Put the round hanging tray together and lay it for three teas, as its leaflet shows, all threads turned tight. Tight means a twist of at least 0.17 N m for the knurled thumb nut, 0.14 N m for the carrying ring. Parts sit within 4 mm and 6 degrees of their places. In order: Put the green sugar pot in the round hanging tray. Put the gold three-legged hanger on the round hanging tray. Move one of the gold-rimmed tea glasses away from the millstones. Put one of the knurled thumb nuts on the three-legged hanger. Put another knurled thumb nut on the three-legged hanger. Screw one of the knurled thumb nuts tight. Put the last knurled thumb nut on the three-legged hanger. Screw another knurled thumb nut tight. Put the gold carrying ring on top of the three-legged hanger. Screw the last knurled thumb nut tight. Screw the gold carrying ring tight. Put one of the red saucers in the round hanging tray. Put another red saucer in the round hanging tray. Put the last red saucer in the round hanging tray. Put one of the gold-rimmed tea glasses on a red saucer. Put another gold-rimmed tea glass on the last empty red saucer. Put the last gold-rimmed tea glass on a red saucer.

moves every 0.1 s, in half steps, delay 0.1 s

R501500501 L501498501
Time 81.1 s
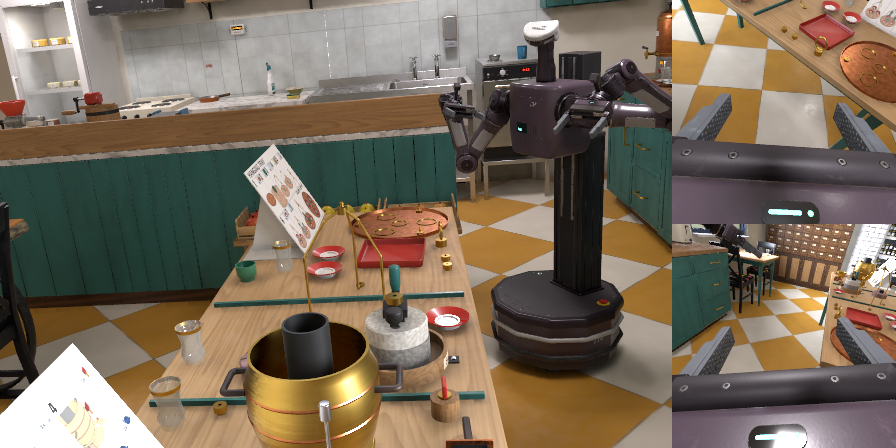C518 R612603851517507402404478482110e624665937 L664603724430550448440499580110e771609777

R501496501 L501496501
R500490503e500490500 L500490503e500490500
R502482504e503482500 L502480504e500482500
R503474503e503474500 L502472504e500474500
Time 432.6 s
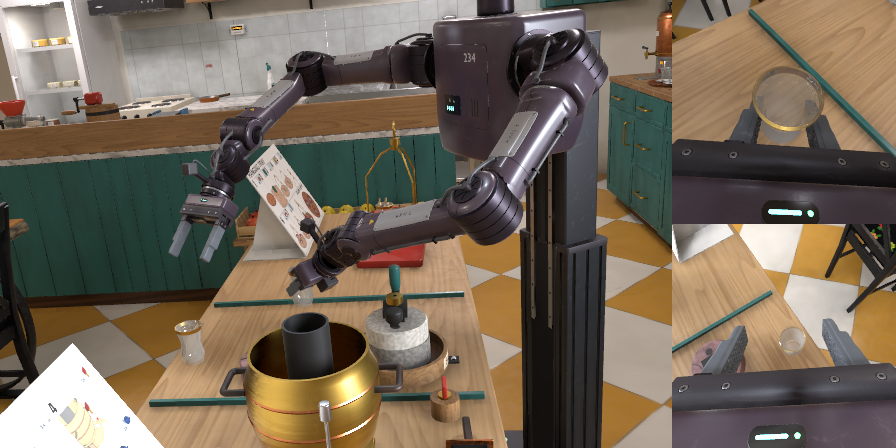C518 R414615552460570442418500557080e480537653 L466645582447562558574500568043e552580487

R515598516e501548482 L591480513501468501500
R515594516e501548479 L592506509500470500500
R512576514 L575518507500478500500
R510554510 L554520504501486501500
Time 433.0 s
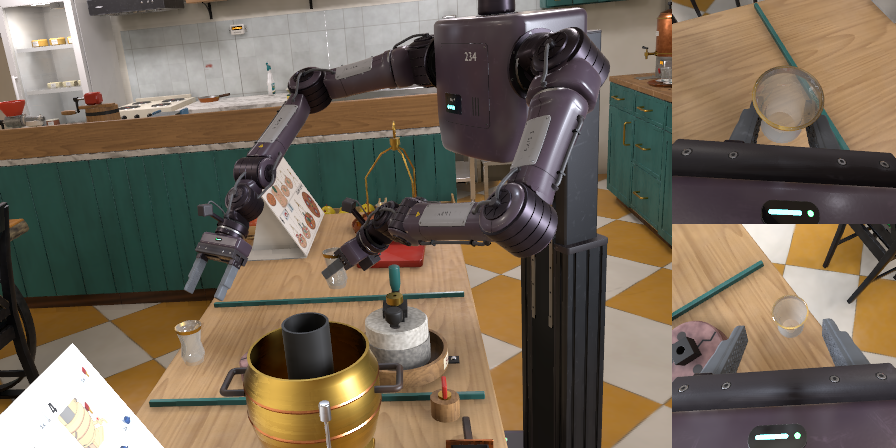C518 R417637556459571443419500558080e480546650 L486640585435562544556500583043e563585483

R506526505 L528512502501492501500
hold
R501498499 L503498500
hold
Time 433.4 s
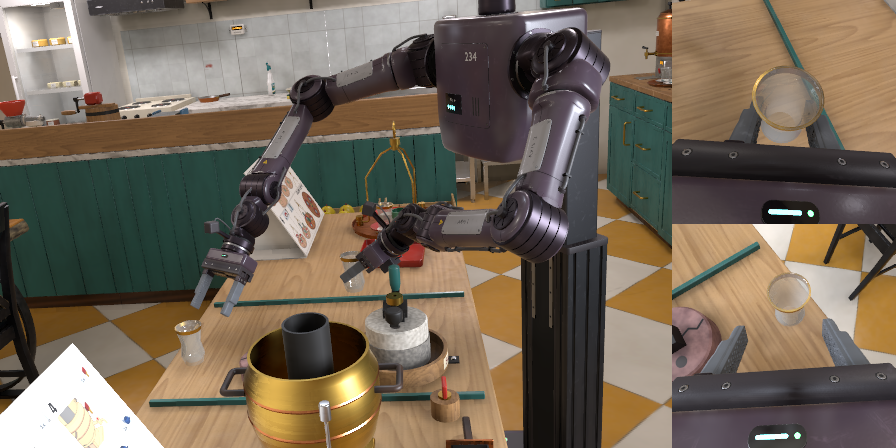C518 R418645557458571443419500558080e481550649 L492642586432561539550500587043e566588484

R501500499
R488508492
R475522483
R471534470
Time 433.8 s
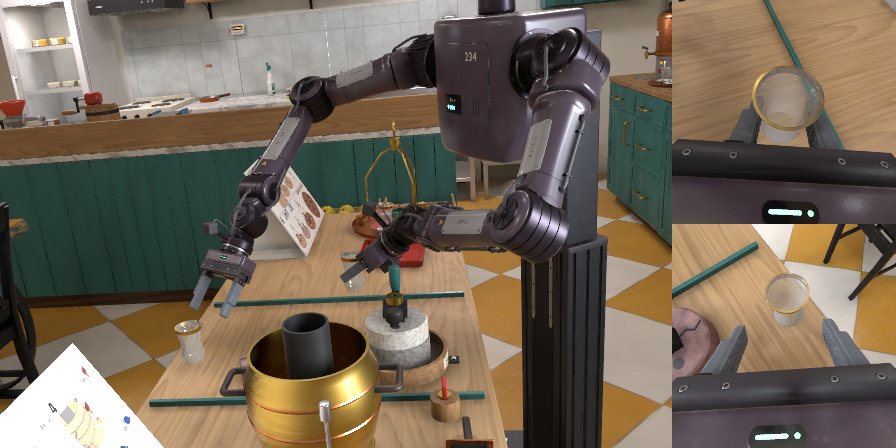C518 R417646557458571443419500558080e480551647 L493642586432561540550500587043e566588484

R470542464499502499500
R476542464
R482534470
R486526476501500501500
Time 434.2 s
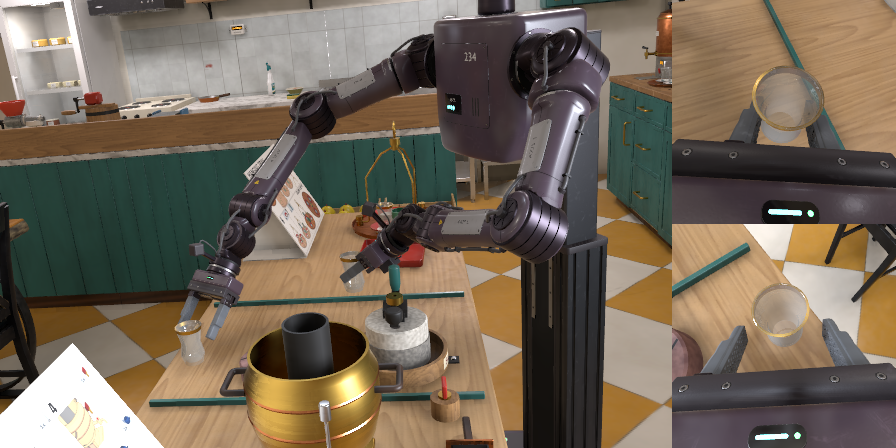C518 R410655550459571442419501559080e481559634 L492642586432561540550500587043e566588484

R491518483
R495508490
hold
hold
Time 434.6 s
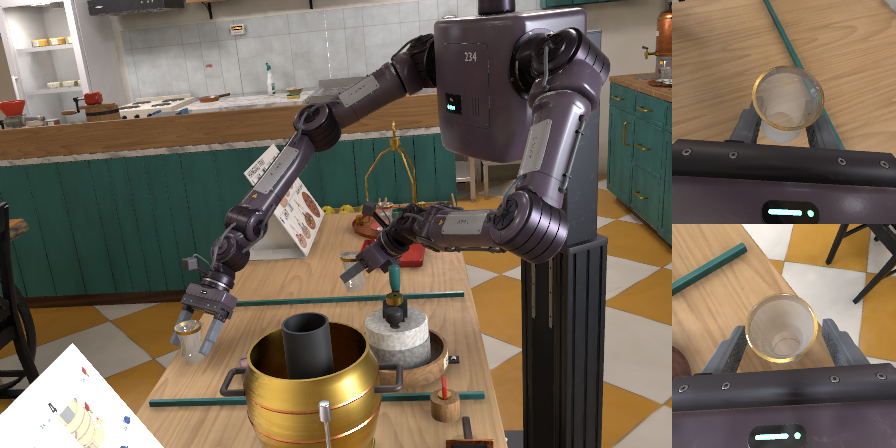C518 R407660545459571443419500559080e483564625 L493642586432561540550500587043e566587484

R504496501500500500460
hold
hold
hold
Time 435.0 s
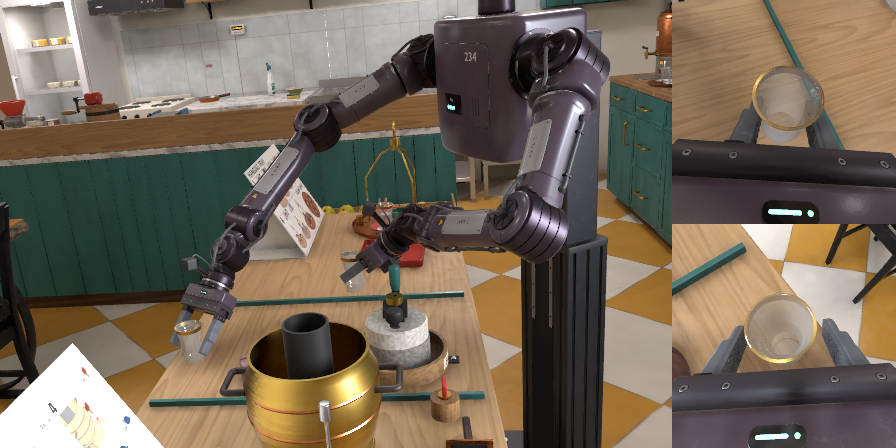C518 R407660546459571443419500559080e483564625 L493642586432561540550500587043e566588484

hold
hold
hold
hold
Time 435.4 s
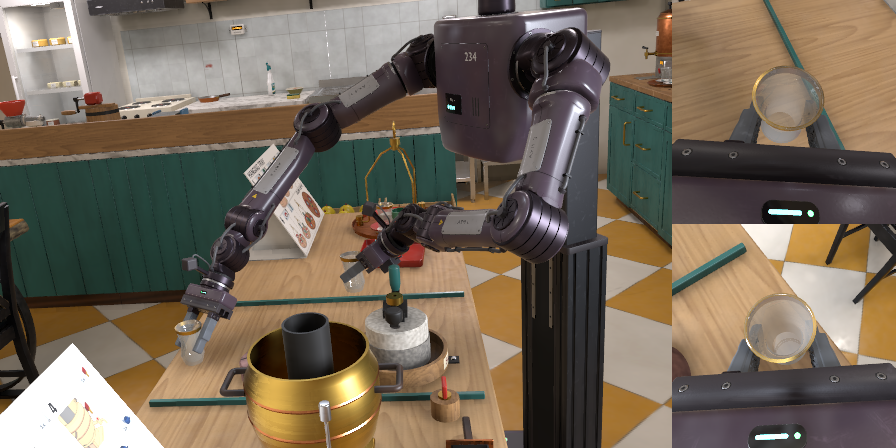C518 R407660546459571443419501559044e483564625 L493642586432561540550500587043e566587484

R503498500500500500495
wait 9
R503486500500500503500
R504474501
R505464510
R507458522500498500500
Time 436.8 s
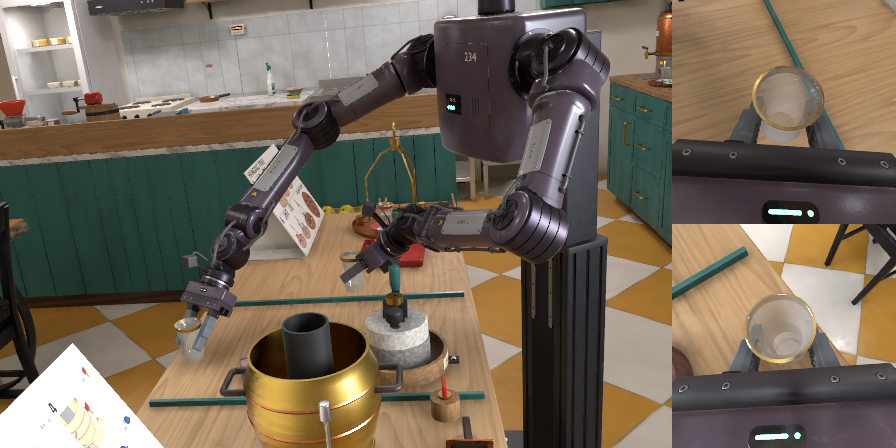C518 R407658546458571443419500559044e482562627 L492642586432561540550500587043e566588484

R508456548
R511458570500496500500
R515460584500494500500
R516458589500494500500
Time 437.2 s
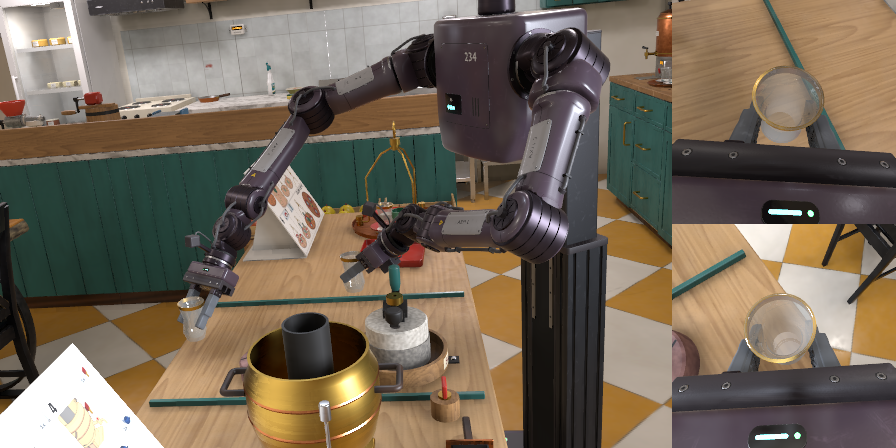C518 R409649555459571443418499558044e480554640 L493642586432561540550500587043e566587484

R515454587500494500500
R515452584499494499500
R516452583499494499500
R515454584500494500500
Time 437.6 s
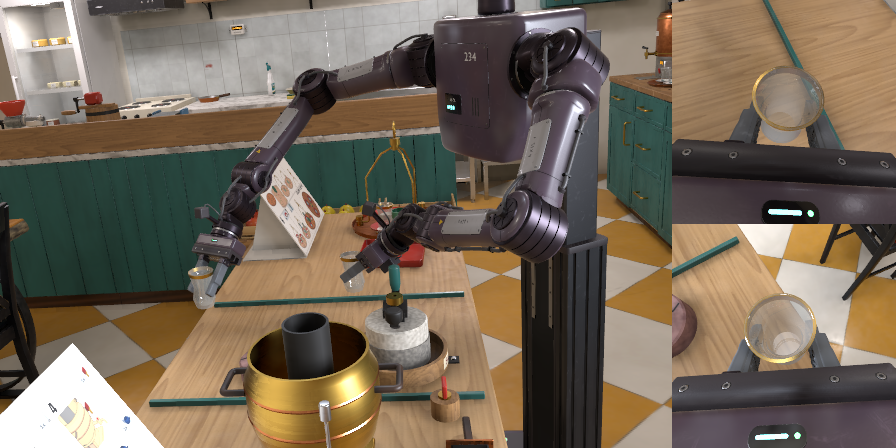C518 R412639575461571441416500554044e483546660 L492642586432561540550500587043e566587484

R514454582500494500500e528468558
R514456576500494500500e529470551
R511464562
R509474544500498500500
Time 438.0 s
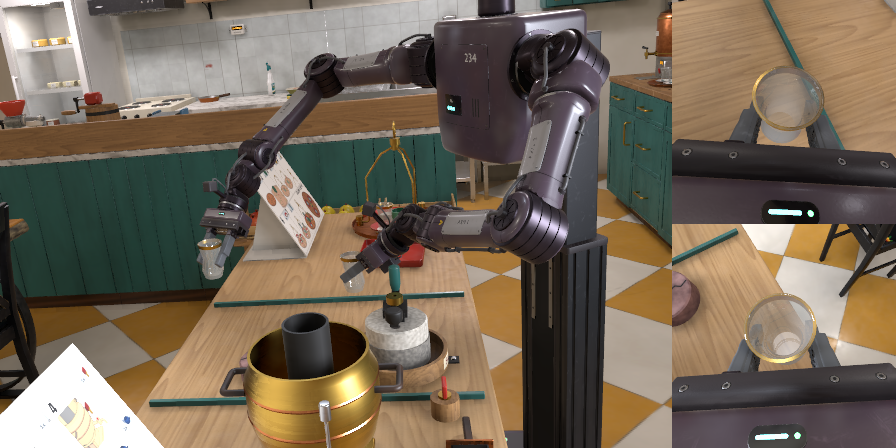C518 R414630593464570439414500551044e491539674 L493642586432561540550500587043e566588484

R507486522
hold
hold
hold
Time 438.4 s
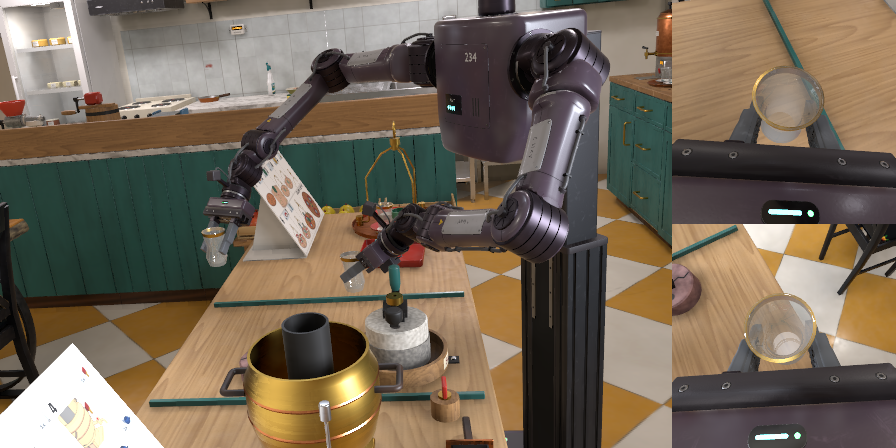C518 R415627599465571439413500550044e494537679 L492642586432561540550500587043e566588484

hold
hold
B499499500
B496496500
B491492500
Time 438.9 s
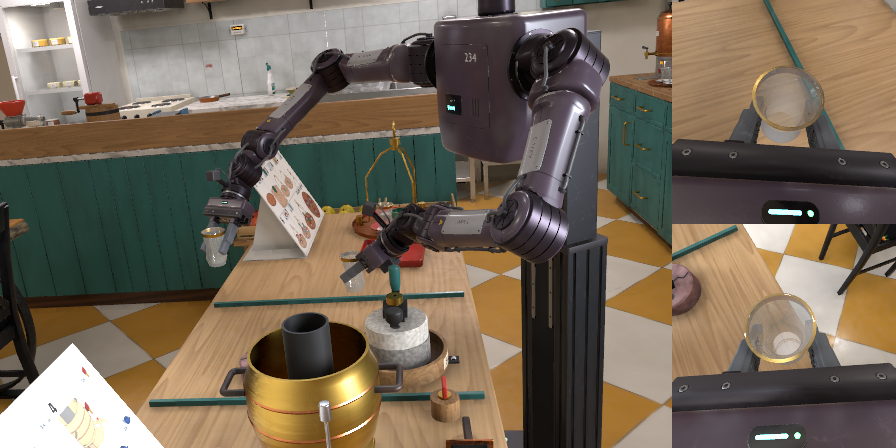C518 R415627599464571439413500550044e494537679 L493642586432561540550500587043e566588484

B486488500
B482485501
B478481501
B473477500
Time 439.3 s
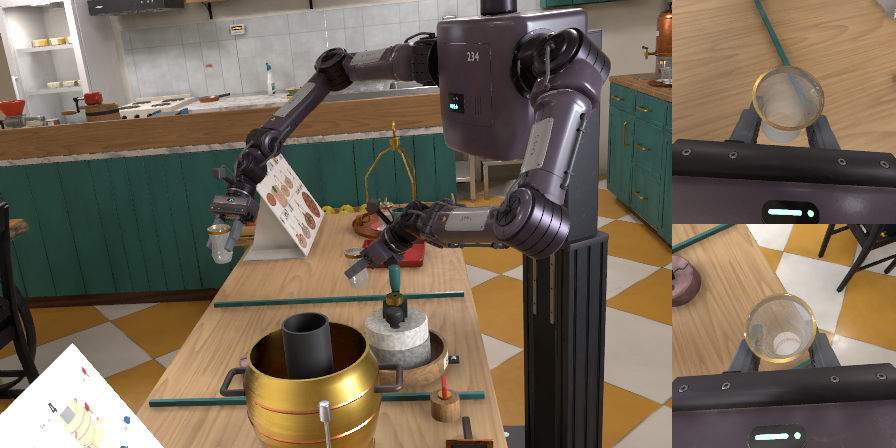C518 R419627605465571439413500550044e497537686 L496642592432561540550500587043e570588491

B469473500
B466470501
B463467501
B459465500
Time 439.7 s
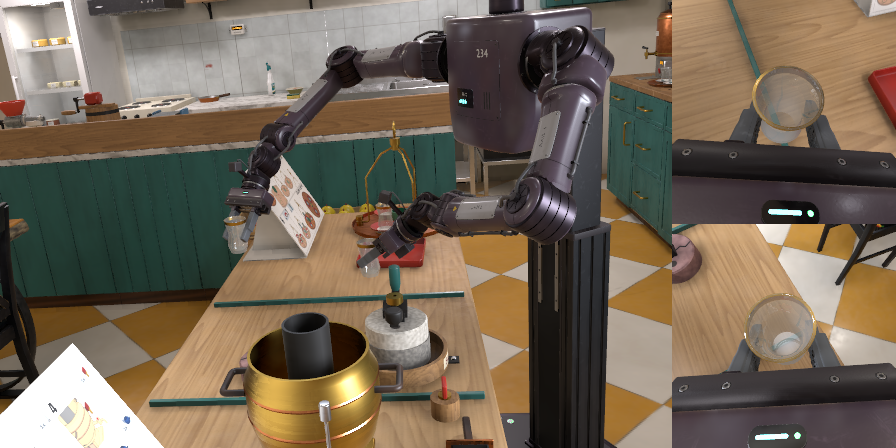C518 R426627621465571439413500550044e505537701 L503642608432561539550500587043e577588506

B456462500
B454460501
B451457501
B449456501
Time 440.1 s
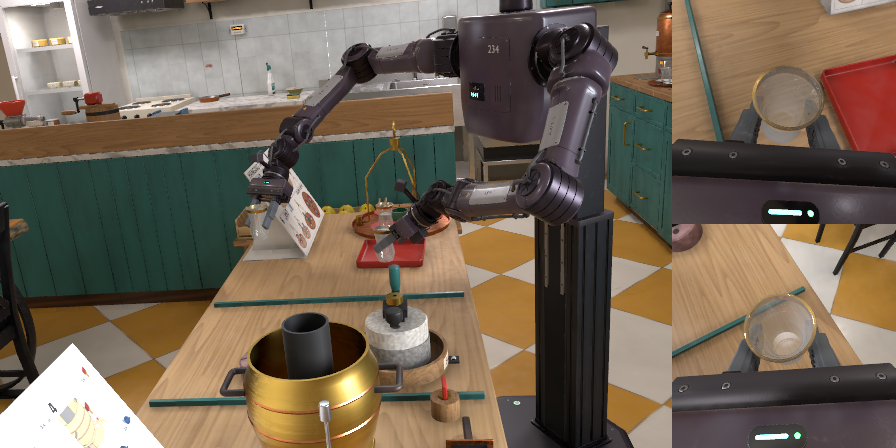C518 R437627643465571439413500550044e516537724 L514642631432561539550500587043e589588529

B448455501
B447454501
B446453501
B445453501
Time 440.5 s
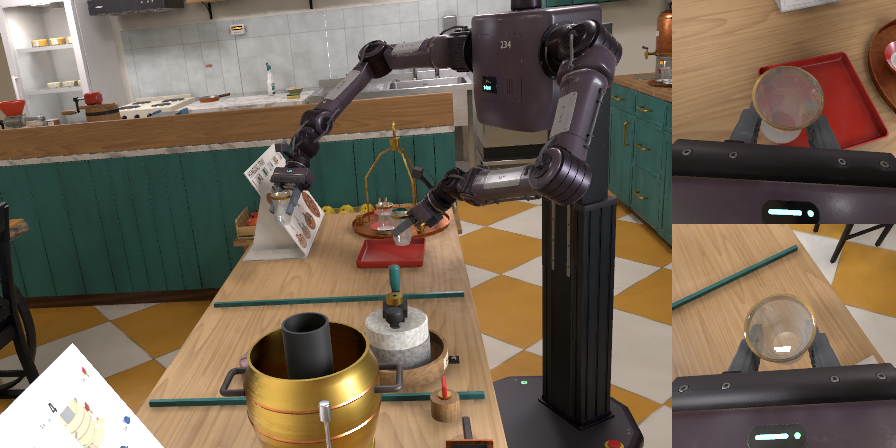C518 R450627671465571438413500549044e529537751 L528642658431561539549500587043e602588557

B445452501
B446453501
B447454501
B448455501
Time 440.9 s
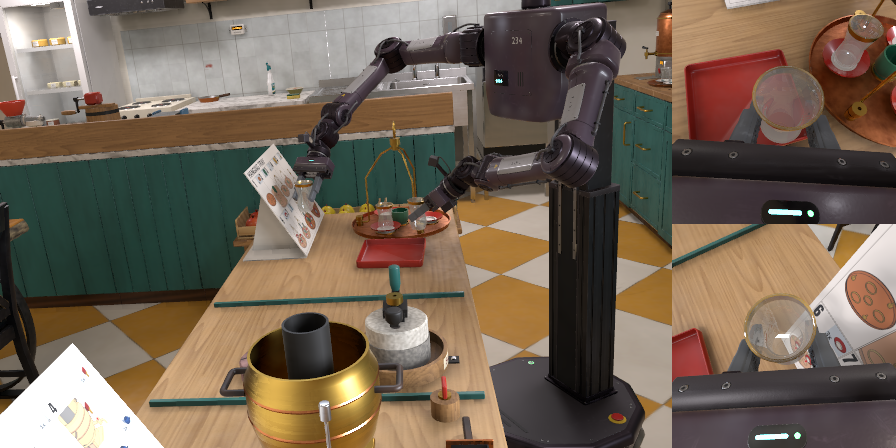C518 R464627699465570438413500549044e542537780 L542642687431561539549500587043e616588586

B450456501
B452458501
B453459500
B456462500
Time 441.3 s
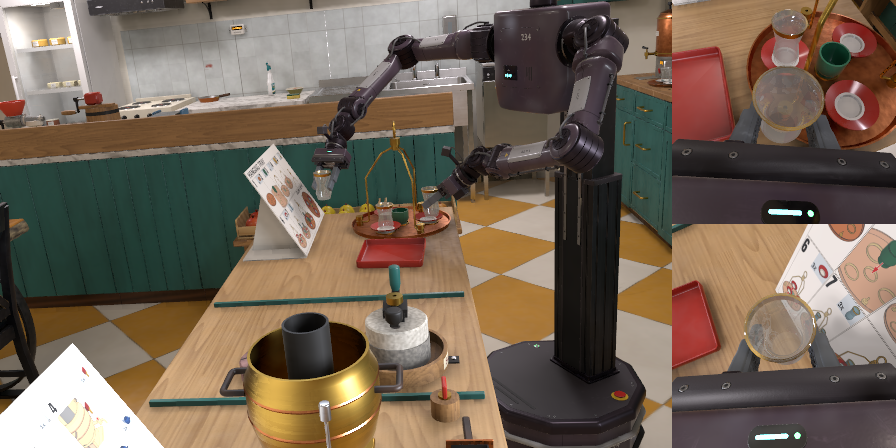C518 R477627725465570438413500549044e554537806 L554642713431561539549500587043e629588612

B459465501
B463468501
B466470501
B470474500
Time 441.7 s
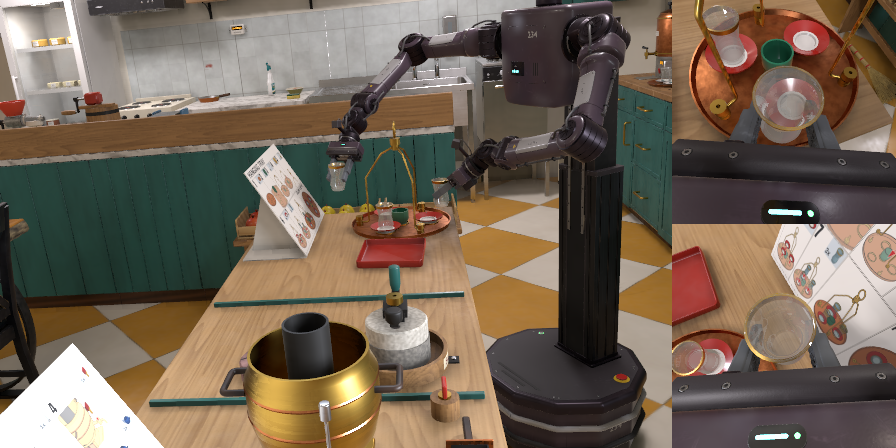C518 R487627747465570438413500549044e564537828 L565642735431561538549500587043e640588634

B474477500
B478481500
B482484501
B487488501
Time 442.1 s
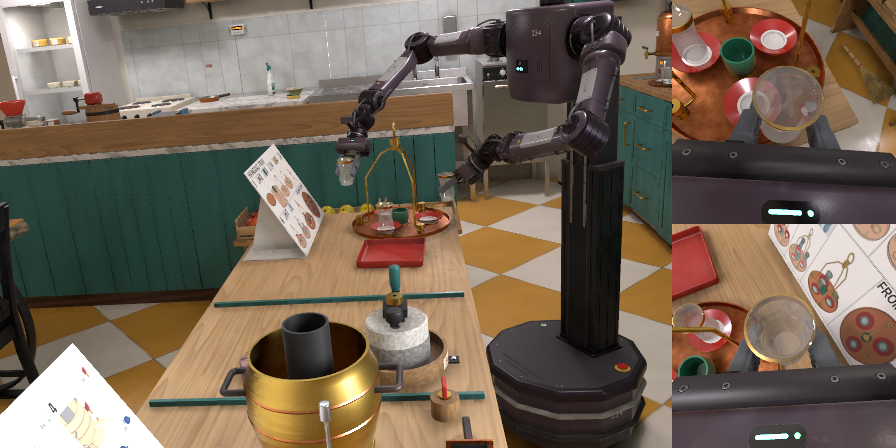C518 R494627762465570438413500549044e571537842 L571642750431561538549500587043e647588649

B491493500
B496497500
hold
hold
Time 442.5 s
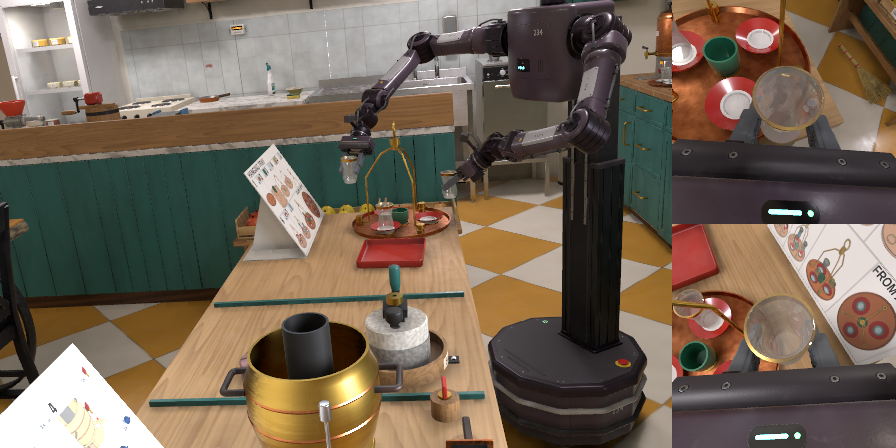C518 R496627766465570438413500549044e573537847 L574642755431561538549500587043e649588653

hold
hold
hold
hold
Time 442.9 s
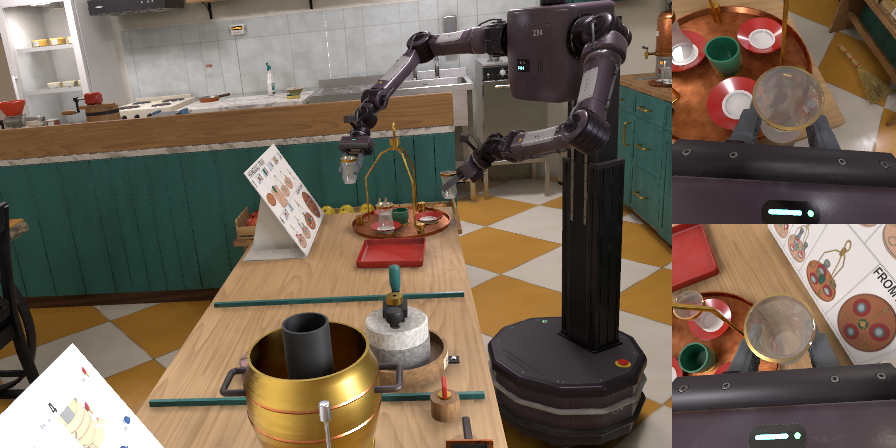C518 R496627766466571438413500548044e573537847 L573642754431561538548500587043e649588654

hold
hold
R517506505
R537518513
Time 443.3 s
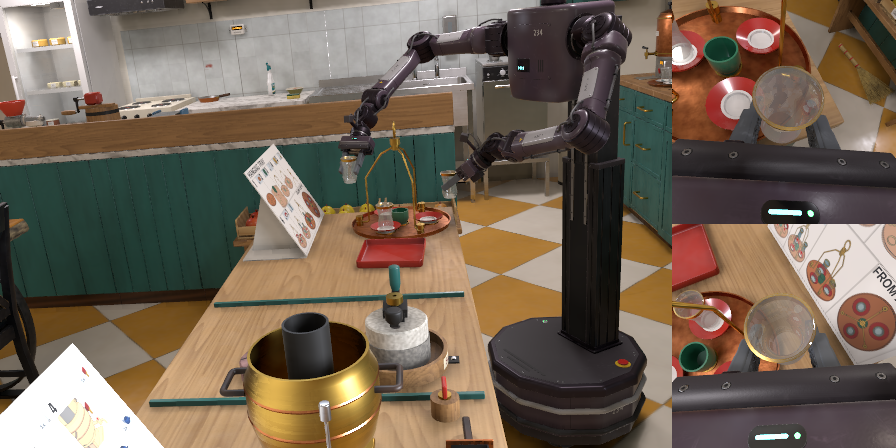C518 R496627766466571438413500548044e573537847 L574642754431561538549500587043e649588654

R557530520
R570538527
R578542528
R579544529500502500500
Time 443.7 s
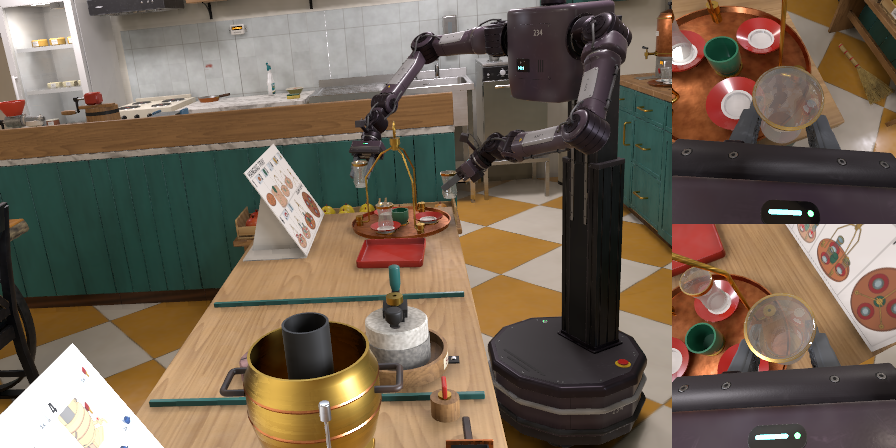C518 R507633770465571438413500549044e578538853 L574642754431561538549500587043e649588654

R579544529500506500500
R573542527500506500500
R559532522500506500500
R542522517500506500500
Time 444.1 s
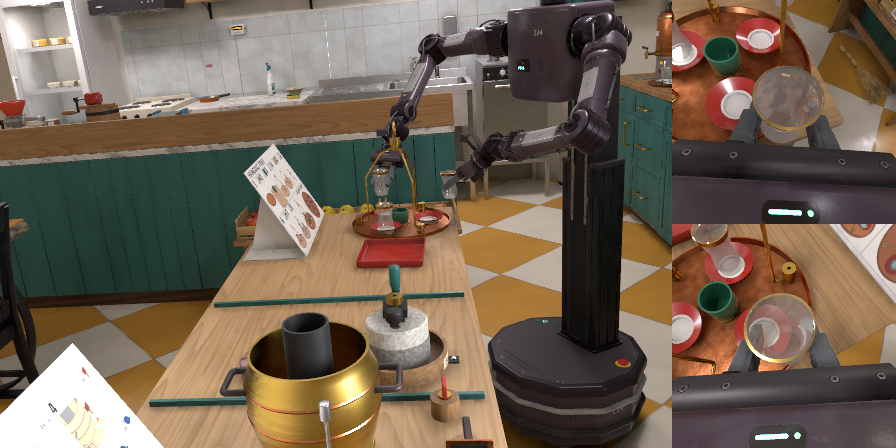C518 R523643777463571439414500551044e585540859 L574642754431561538549500587043e649588654

R523512508
hold
hold
hold
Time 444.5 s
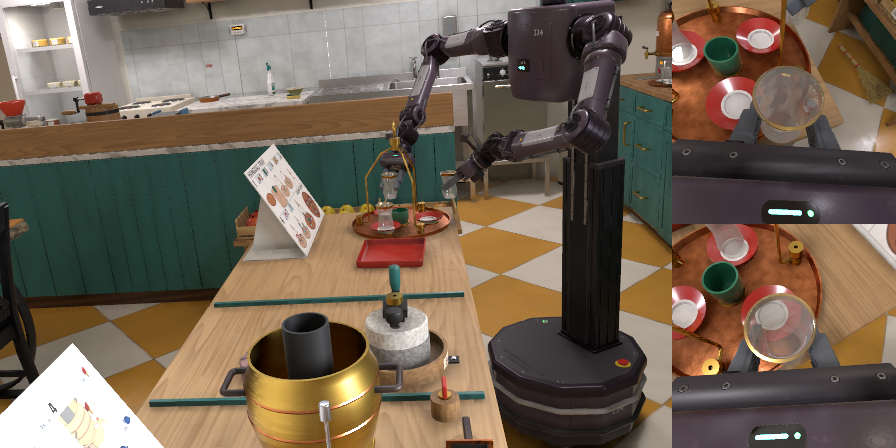C518 R529647779462571440416500554044e587541860 L574642754431561538549500587043e649588654

hold
hold
R498500482
R494506465
R491510454
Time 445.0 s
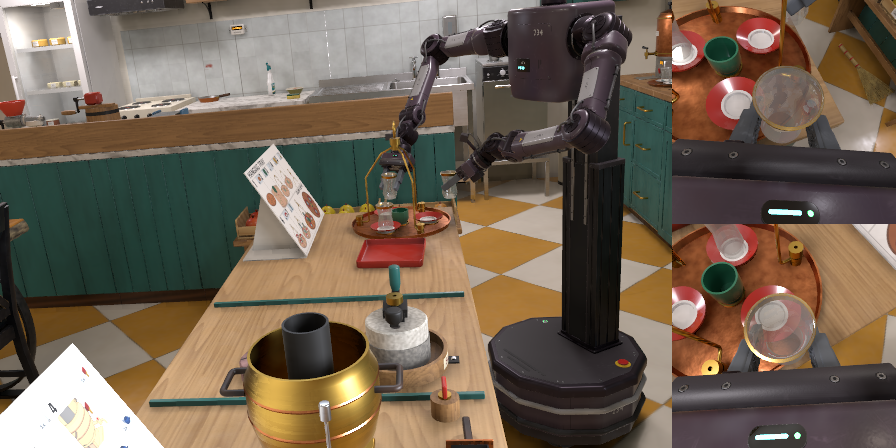C518 R528647778462571440416500554044e586541860 L574642754431561538549500587043e649588654

R490510449
R491510451
R493512458
R496514472
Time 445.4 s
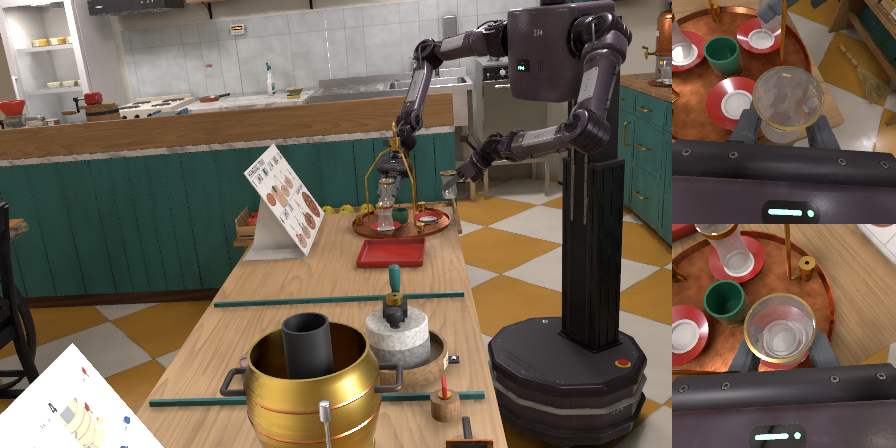C518 R526650767462571440416500554044e579545853 L573642754431561538548500587043e649588654

R501516487
R503516497500500500500
R503516500
R501516499
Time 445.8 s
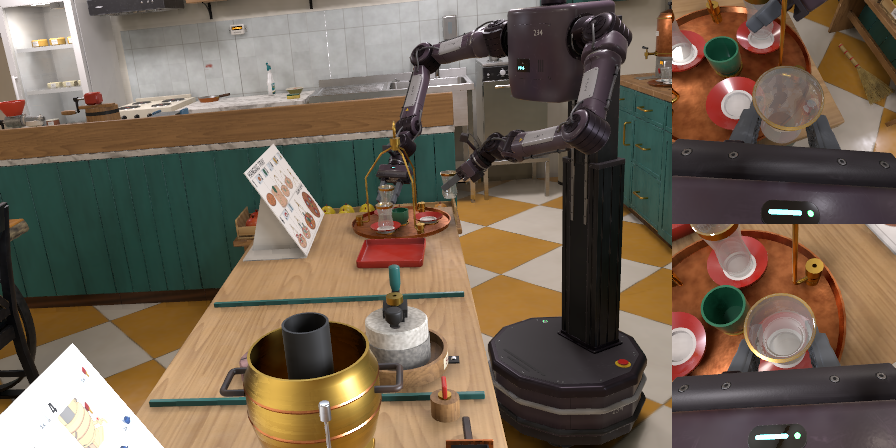C518 R525654764462571440416500554044e576547849 L573642754431561538549500587043e649588654

R501516499500500500528
hold
R503500500
hold
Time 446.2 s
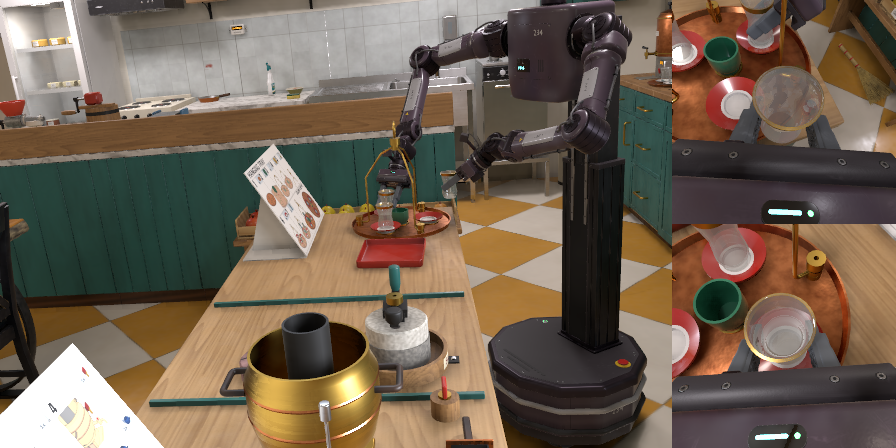C518 R525657763462571440416500554044e575549847 L573642754431561538549500587043e649588654

hold
hold
hold
hold
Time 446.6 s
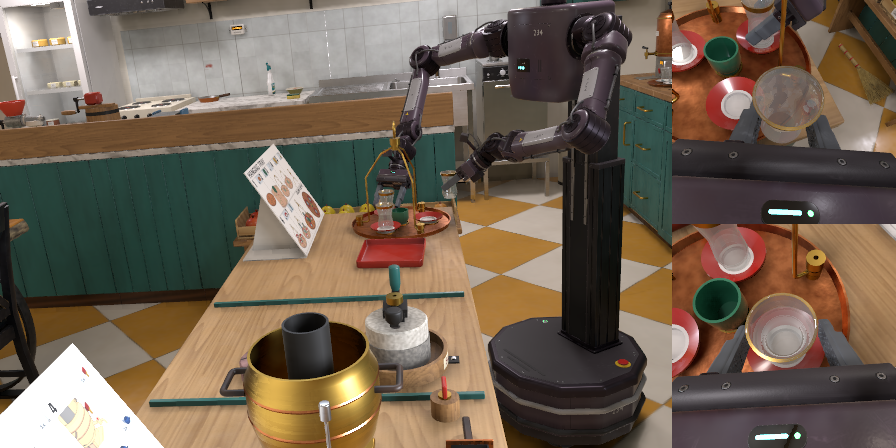C518 R525657763462571440416500554072e575549847 L573642754431561538549500587043e649588654

R507488504 L498502485500498500500
R512480511 L494506468500494500500
R513472518 L490512449500490500500
R514466526 L485514440500488500500
R511458541 L485512445500488500500
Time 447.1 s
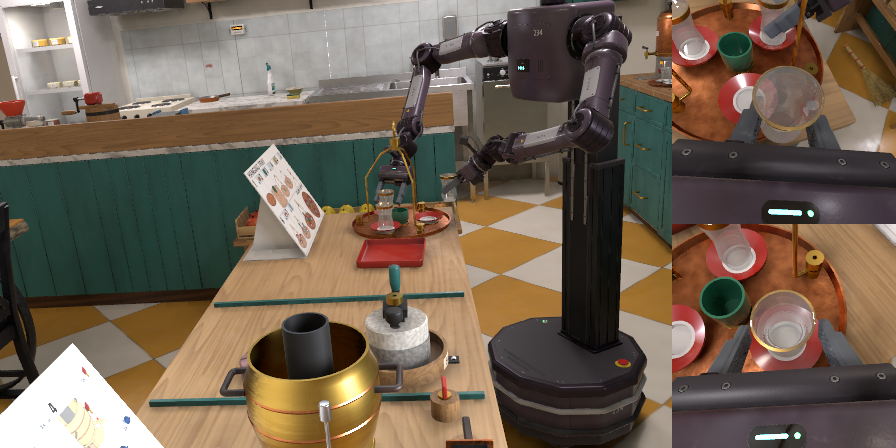C518 R526654766462571440416500554072e578547851 L572644748430562535545500589043e651587651

R508454553 L490508461499492501500
R507454561 L496504480499496501500
R502460559
R492472550
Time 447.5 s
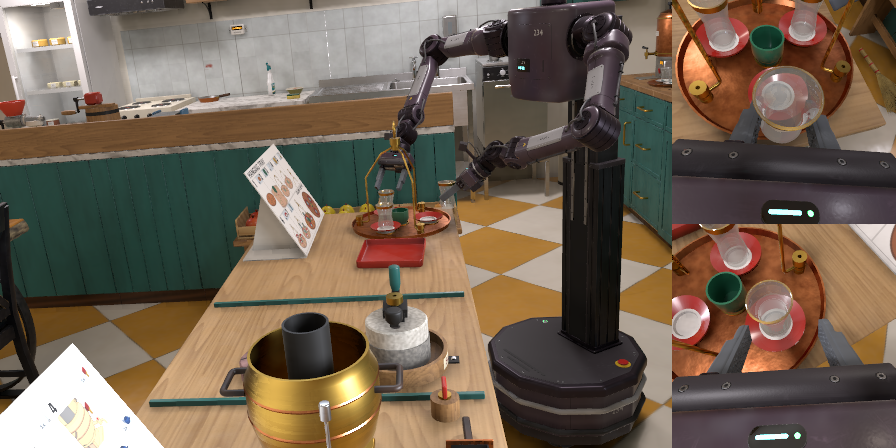C518 R528645777462571440416500554072e588541861 L569646739427562531539500592043e653585648

R483484539
R481488532
R485488527
R494492519 L504498498
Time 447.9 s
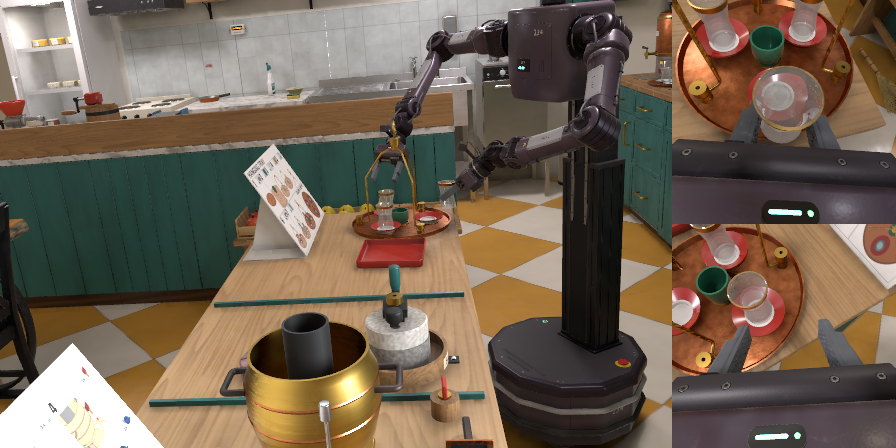C518 R525640787462571440416500553072e593539865 L569646739427562531539500592043e653585649

hold
hold
hold
hold
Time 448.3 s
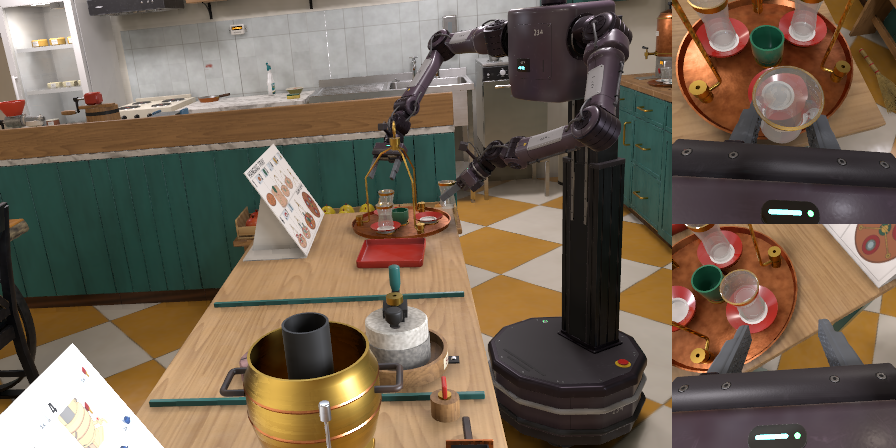C518 R524639789462571440416500554072e594538865 L569646739427562531539500592043e653585648

R501498499
R501498499
R501498499
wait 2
L486502503
L468508508503500500500
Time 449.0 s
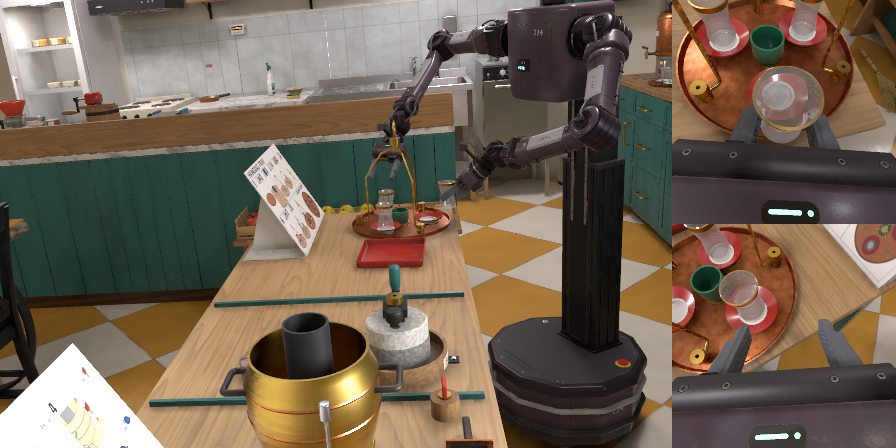C518 R523640789462571440416500554072e594538865 L569647739427562531539500592043e653585648

R501498499 L458510513
L454510512
L454510512
L461512510
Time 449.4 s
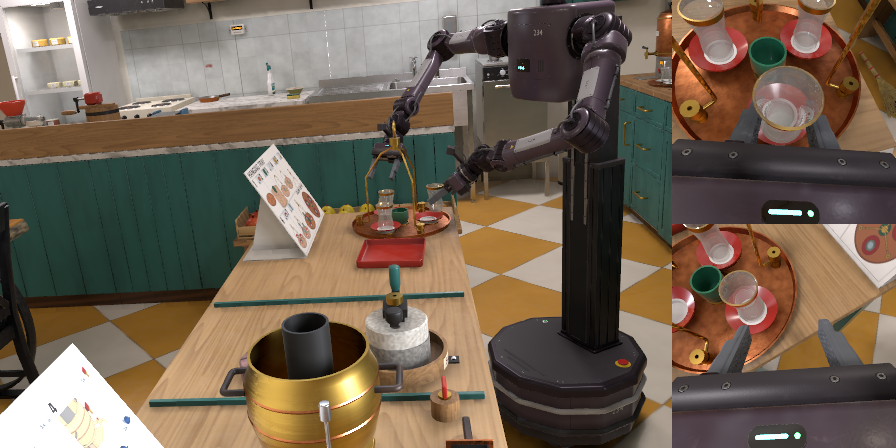C518 R523640789462571440416500554072e594538865 L559649742428561531539499592043e648587653

L478514507
L492516503
L500518500
L501518499
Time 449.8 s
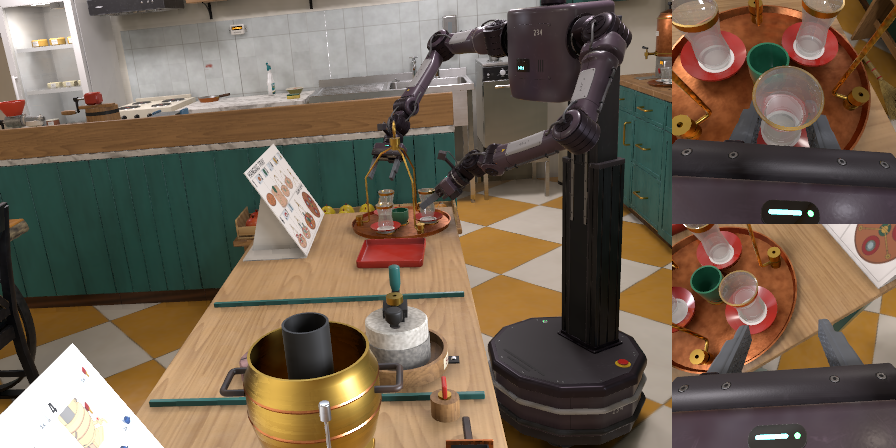C518 R523640789462571440416500554072e594538865 L553653744427561531539499592043e644588658

L503518497
L503514500500500500529
L503508500
hold
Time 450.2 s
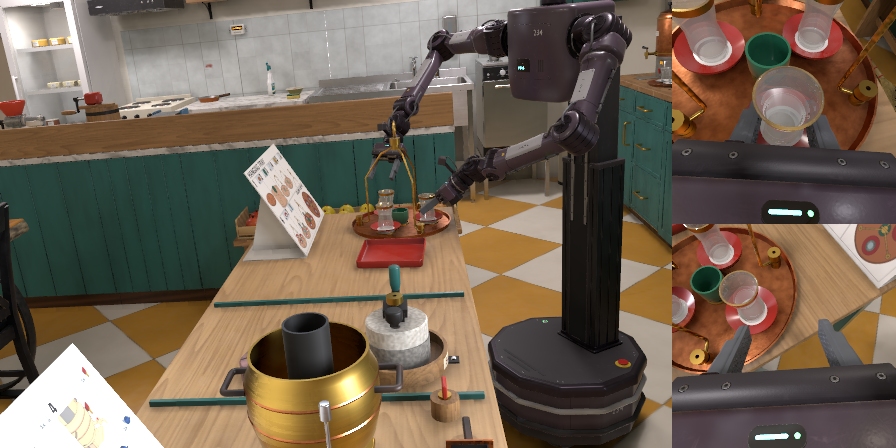C518 R523640789462571440416500554072e594538865 L553657744428561531539499592043e644589659

hold
hold
hold
hold
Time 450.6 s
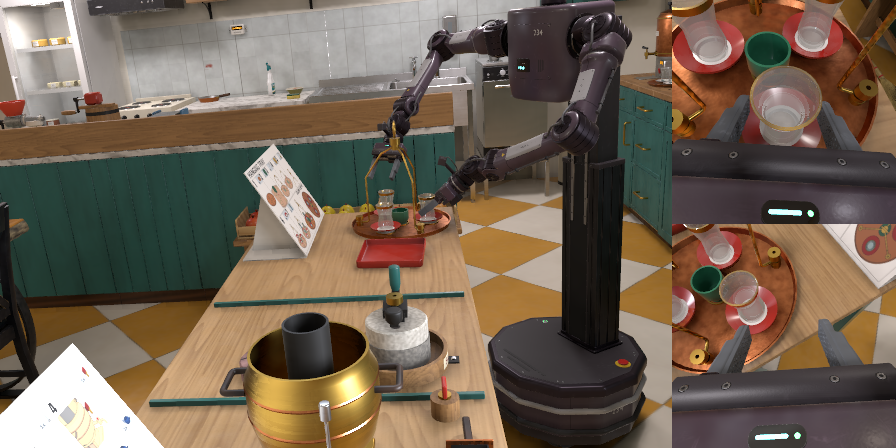C518 R523640789462571440416500554072e594538865 L554657744428561531539499592072e644589659

hold
R505488515500500500538 L510488495499500501500
R507476537 L518478492
R509464558 L529468489
R511460568 L539458487
R511464559 L557450482
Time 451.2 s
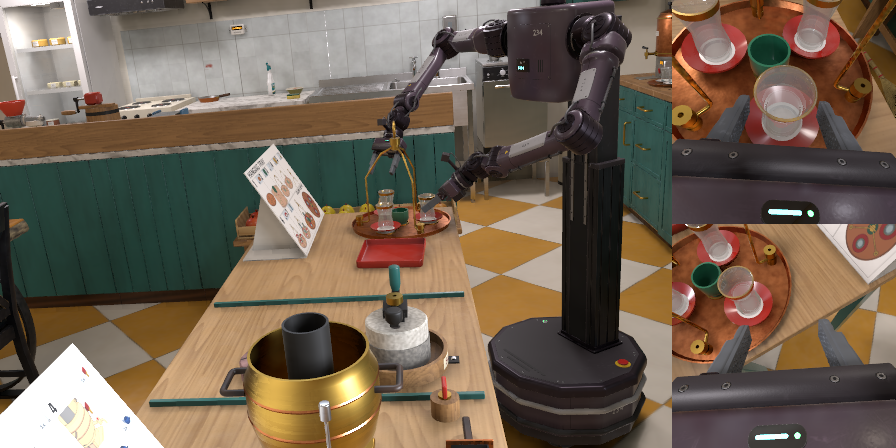C518 R524635796462571440416500554075e601536869 L557653742427561531539500592072e646588656

R507472542 L574446479500500500538
R504484520 L585452478
L592460477
L595468479
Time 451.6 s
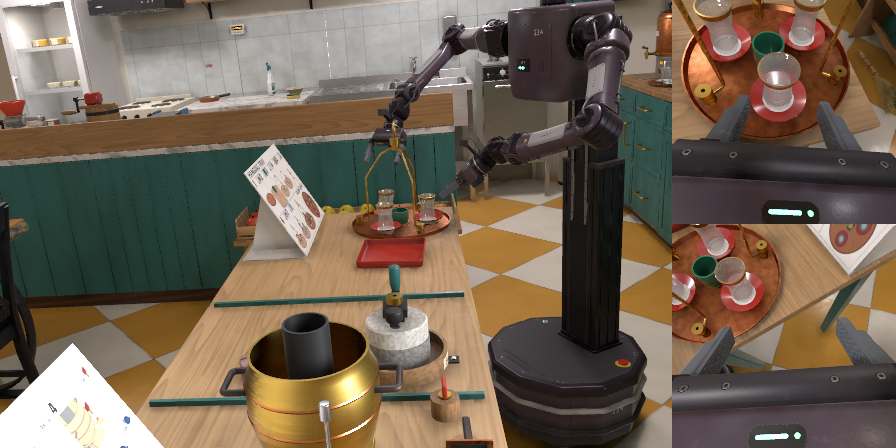C518 R525629806462571440416500554110e609534872 L572642738427561531539500592072e655583646

R503498500 L591472481
L572478484
L549484488
L525492493
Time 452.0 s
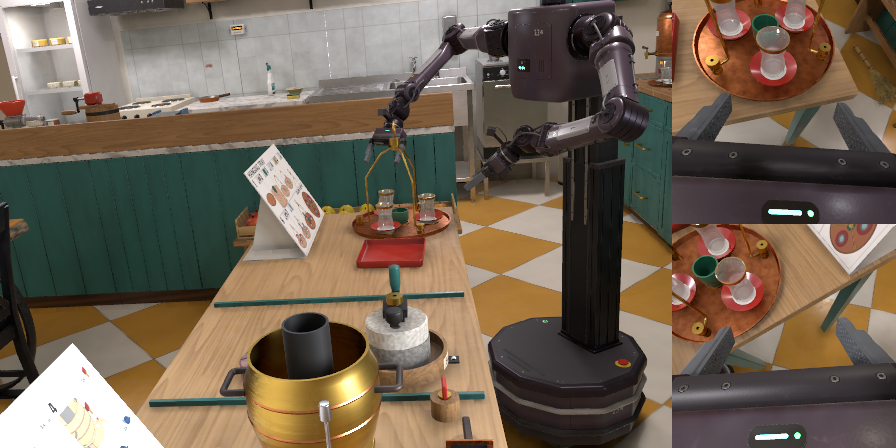C518 R526629806462571440415500553110e609534872 L591635734427561531539500592110e666579639

L510498498
hold
hold
hold
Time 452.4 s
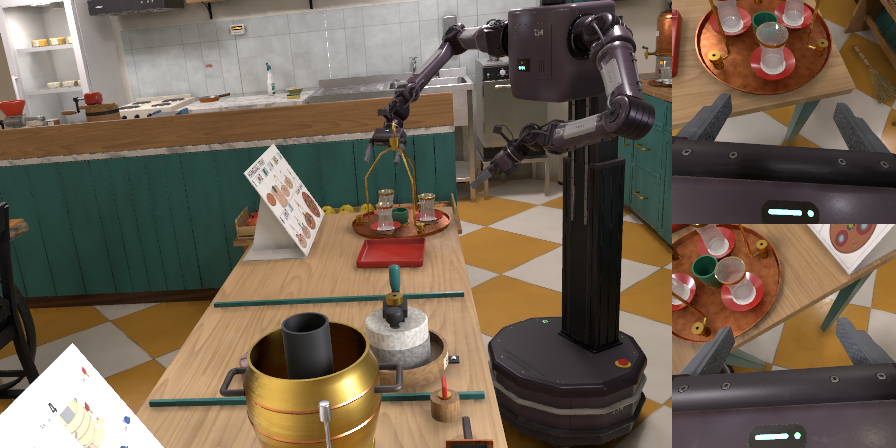C518 R525630806462571440416500554110e609534872 L594635733427561531539500592110e668579638

hold
hold
hold
L503500500
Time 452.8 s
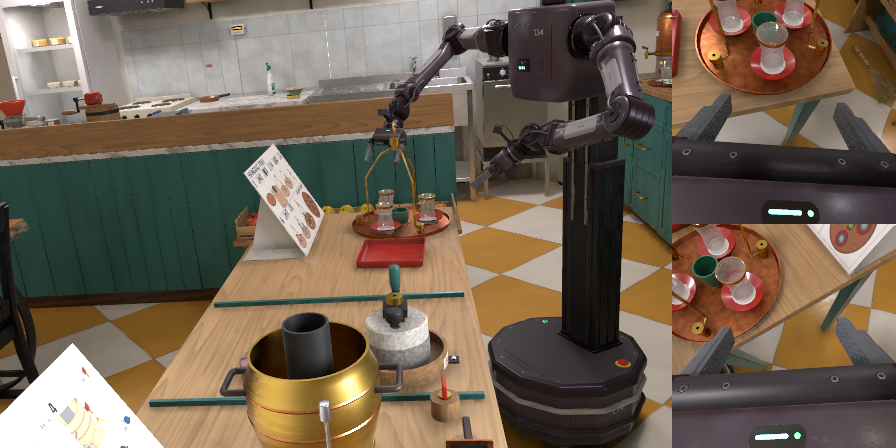C518 R525629806462571440416500554110e609534872 L594635733427561531539500592110e669579638

hold
hold
hold
hold
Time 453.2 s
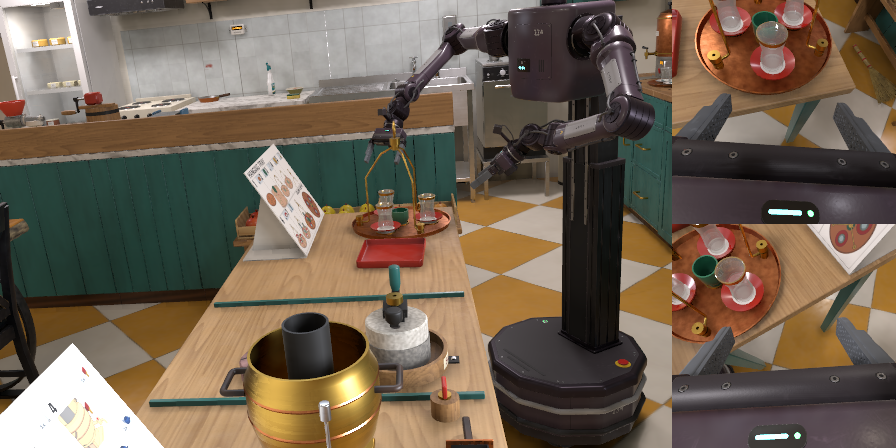C518 R525630806462571440416500554110e609534872 L594635733427561531539500592110e668579638

done
